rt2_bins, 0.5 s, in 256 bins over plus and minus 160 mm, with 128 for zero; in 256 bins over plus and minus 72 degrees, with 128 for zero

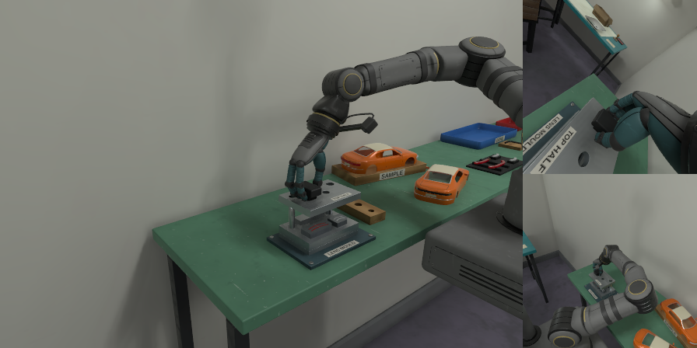R 361 292 114, -2 -2 -100, 0 100 -2, 20, tips 13 21 104, 20 54 105, 5 54 105. Base. Camera -155 762 413, 77 -54 -35, -58 -81 -2

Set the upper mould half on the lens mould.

0 129 129 123 128 129 128 238 128 128 128 128 128 128 128 128 128 128 128 128
